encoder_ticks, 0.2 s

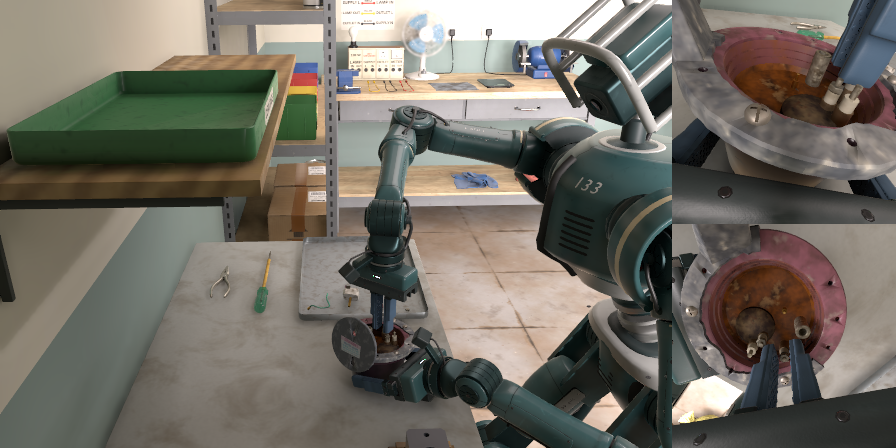R joints 102 11 -108 92 -79 74 27, 437 6 97, 0 0 -100, 77 -64 0, 13. L joints 1 26 -33 116 -151 28 -5, 449 35 24, 70 -65 -29, -68 -74 2, 99. Torso joints 352. Base. Camera 568 956 703, -5 -92 -39, -100 5 -1
3207,2178,815,3095,1153,2889,2353,13,2056,2345,1677,3372,326,2371,1989,99,352,0,0,2048

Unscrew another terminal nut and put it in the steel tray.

3219,2176,804,3093,1165,2881,2508,13,2055,2344,1678,3375,325,2373,1990,89,351,0,0,2048
